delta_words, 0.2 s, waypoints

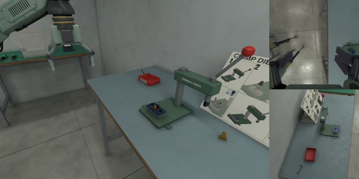R -229 171 504, 0 100 1, 91 0 42, 120. Base. Camera 416, 0 47 88, 100 1 0

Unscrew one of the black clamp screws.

R right 0 B511500500
